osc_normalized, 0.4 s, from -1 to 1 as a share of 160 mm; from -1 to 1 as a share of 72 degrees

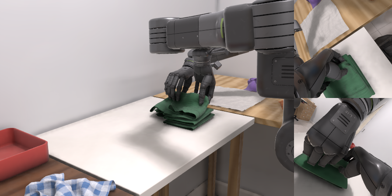R 436 -210 59, 2 47 -88, 4 88 47, 12, tips 15 35 123, 21 62 125, 4 62 125, -13 62 122, -28 64 109. L 338 -207 60, 3 47 -88, 4 88 47, 12, tips 15 -34 124, 21 -62 125, 4 -62 125, -12 -62 122, -27 -62 110. Base. Camera -96 897 408, 50 -82 -27, -86 -52 -1

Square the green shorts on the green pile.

[-0.004, -0.006, 0.003, -0.004, 0.001, 0.000, 0.40, 0.003, -0.027, 0.001, 0.000, 0.034, 0.002, 0.000, 0.030, 0.003, 0.000, 0.037, 0.000, 0.006, 0.035, 0.000, -0.004, -0.007, 0.001, -0.005, -0.002, 0.000, 0.38, 0.000, 0.032, 0.000, 0.000, -0.034, 0.000, -0.003, -0.035, 0.001, 0.000, -0.030, -0.002, -0.004, -0.048, 0.000, 0.000, 0.000, 0.000]
